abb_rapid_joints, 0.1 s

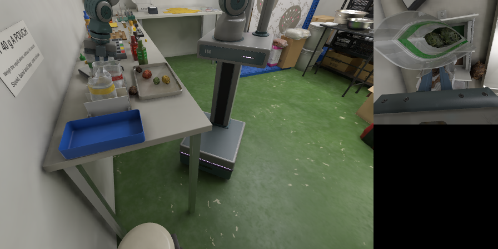R joints 59 53 29 88 -44 36 -52, 542 -412 929, 16 -18 -97, -66 71 -25, 16. Torso joints 601. Base. Camera 1029 191 1236, -69 -30 -66, -40 92 0
MoveAbsJ [58.7,52.7,29.1,87.6,-43.6,36.2,-51.9], vmax, fine, tool0;
g_MoveTo 15.6;
Set_torso [601.2];
Set_base [0.0,0.0,0.0];

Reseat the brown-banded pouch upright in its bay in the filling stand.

MoveAbsJ [58.3,52.7,28.5,88.5,-43.9,35.3,-51.1], vmax, fine, tool0;
g_MoveTo 40.0;
